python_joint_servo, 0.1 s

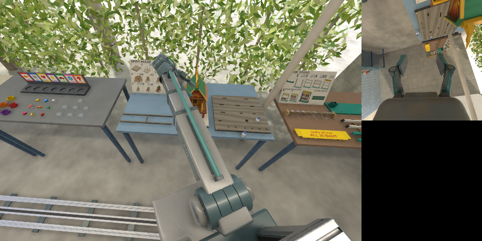R joints -1 101 87 87 -44 -114 -67, 612 -136 370, -27 -64 -72, 84 -52 16, 68. Torso joints 707. Base. Camera 25 144 909, 58 -21 -79, -34 -94 0
arm.servo_j([-0.016, 1.756, 0.087, 0.087, -0.774, -1.987, -1.178])
arm.gripper.move(0.068)
torso.move(0.707)
base.move(0.000, 0.000, 0.000)

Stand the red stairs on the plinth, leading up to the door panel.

arm.servo_j([-0.059, 1.704, 0.079, 0.079, -0.857, -1.987, -1.297])
